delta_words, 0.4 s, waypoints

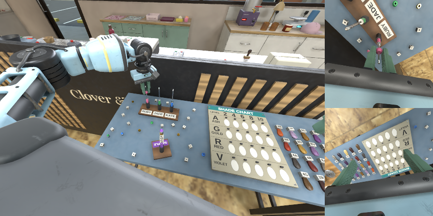R 384 208 116, 1 100 0, -92 0 38, 110. L -85 398 489, 0 100 0, -88 -1 -48, 15. Base. Head 22 47. Camera 1387, 0 73 68, 100 0 0

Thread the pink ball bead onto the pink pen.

R right 0 tipaway 0 L down 33 ccw 1 close 3 B500500500
